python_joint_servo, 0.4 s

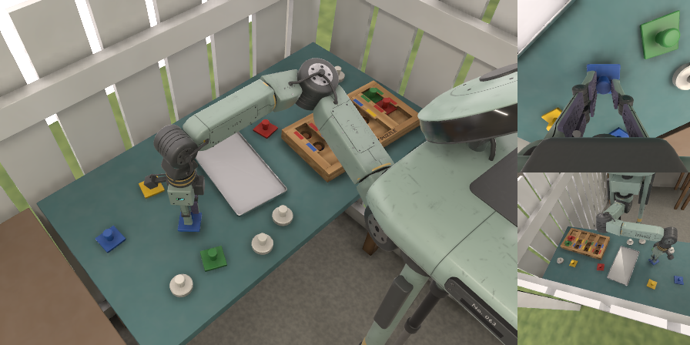R joints 12 111 -85 104 -69 90 42, 579 327 62, 1 1 -100, -78 63 0, 22. Torso joints 569. Base. Camera -24 569 996, 50 -38 -78, -61 -80 0
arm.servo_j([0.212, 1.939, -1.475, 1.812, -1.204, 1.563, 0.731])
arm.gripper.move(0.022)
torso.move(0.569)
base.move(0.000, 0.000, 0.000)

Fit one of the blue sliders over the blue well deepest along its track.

arm.servo_j([0.517, 1.923, -1.335, 2.034, -1.155, 1.614, 0.568])
arm.gripper.move(0.016)
torso.move(0.568)
